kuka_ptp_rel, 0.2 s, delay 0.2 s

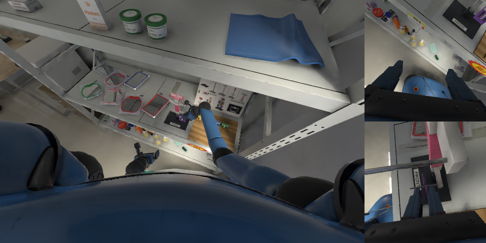R joints -16 20 69 31 -72 116, 574 39 915, 15 55 -82, 96 -27 0, 18. L joints 4 -49 135 0 -54 -171, 263 228 948, 53 4 -85, 20 -98 8, 94. Torso joints 801. Base. Camera 95 7 1709, 48 5 -88, 11 -99 0

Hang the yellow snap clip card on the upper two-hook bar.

R: PTP_REL {A1 1.64, A2 -1.10, A3 4.14, A4 0.01, A5 -3.41, A6 0.13}
L: PTP_REL {A1 -0.21, A2 -0.07, A3 0.04, A4 -0.15, A5 0.05, A6 0.25}
